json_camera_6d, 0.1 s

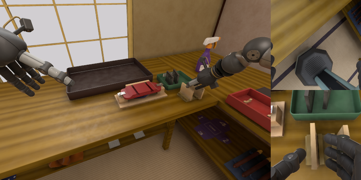R 297 -27 686, -24 30 92, 92 -23 31, 29, tips 0 -25 145, 23 22 146, 0 22 147, -23 22 146. L -222 -17 338, 41 61 68, 87 -6 -48, 126, tips 0 76 145, 23 -74 147, 0 -74 147, -23 -74 147. Base. Camera 471, 0 -82 -58
{"right": {"position": [0.297, -0.027, 0.686], "rotation": [-0.306, -0.926, 0.222, 0.922, -0.229, 0.313], "gripper": 0.029, "thumb": [0.000, -0.025, 0.145], "index": [0.023, 0.022, 0.146], "middle": [0.000, 0.022, 0.147], "ring": [-0.023, 0.022, 0.146]}, "left": {"position": [-0.222, -0.017, 0.338], "rotation": [0.255, -0.793, 0.554, 0.874, -0.056, -0.483], "gripper": 0.126, "thumb": [0.000, 0.076, 0.145], "index": [0.023, -0.074, 0.147], "middle": [0.000, -0.074, 0.147], "ring": [-0.023, -0.074, 0.147]}, "base": [0.000, 0.000, 0.000]}

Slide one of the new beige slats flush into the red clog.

{"right": {"position": [0.295, -0.005, 0.699], "rotation": [-0.305, -0.926, 0.221, 0.921, -0.228, 0.317], "gripper": 0.021, "thumb": [0.000, -0.021, 0.145], "index": [0.023, 0.017, 0.146], "middle": [0.000, 0.017, 0.147], "ring": [-0.023, 0.017, 0.146]}, "left": {"position": [-0.222, -0.017, 0.338], "rotation": [0.255, -0.793, 0.553, 0.874, -0.056, -0.483], "gripper": 0.126, "thumb": [0.000, 0.076, 0.145], "index": [0.023, -0.074, 0.147], "middle": [0.000, -0.074, 0.147], "ring": [-0.023, -0.074, 0.147]}, "base": [0.000, 0.000, 0.000]}
